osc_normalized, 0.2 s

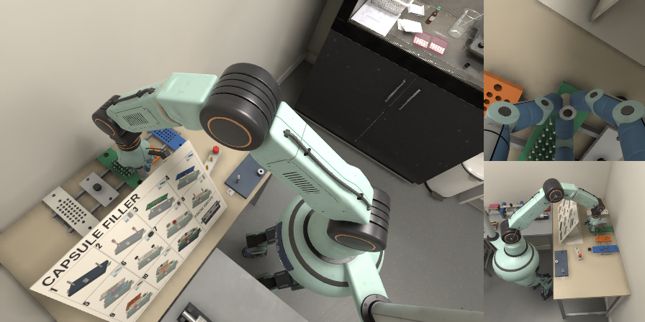R 487 -283 71, -4 8 -100, 73 68 3, 10, tips 0 -10 146, 13 7 146, -12 7 146. Base. Camera 335 93 812, -19 -45 -87, -98 17 13

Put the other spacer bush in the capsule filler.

[-0.190, -0.234, 0.031, -0.001, 0.006, -0.120, 1.00, 0.000, 0.000, 0.000, 0.000, 0.000, 0.000, 0.000, 0.000, 0.000, 0.000, 0.000, 0.000]
